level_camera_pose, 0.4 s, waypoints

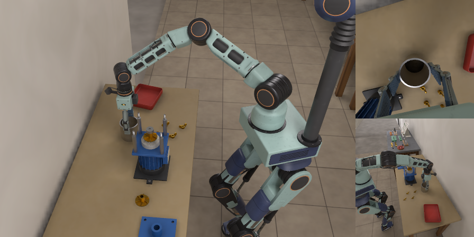R -223 1136 1243, 1 100 1, 9 -1 100, 85. Base. Camera 1212, 0 66 75, 100 0 0
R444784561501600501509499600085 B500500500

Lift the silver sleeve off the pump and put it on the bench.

R444784561501600501509499600104
